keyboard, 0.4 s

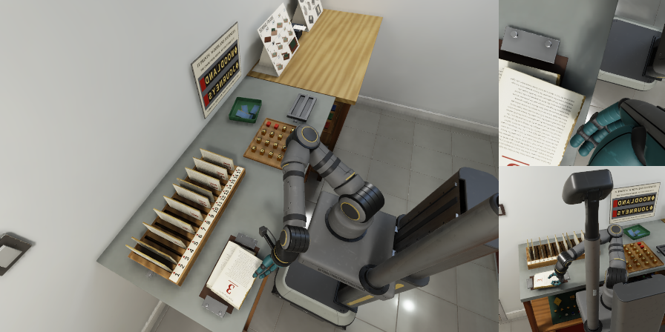R 0 799 163, -73 51 -45, 44 86 27, 22, tips 13 22 104, 18 56 105, 4 57 105. Base. Camera 887, -3 81 59, 100 4 0

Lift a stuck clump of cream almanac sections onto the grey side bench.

> d2 f22 s16 i1 e10 l1 z11 thumb 0 -6 0 index 0 6 0 middle 0 6 0
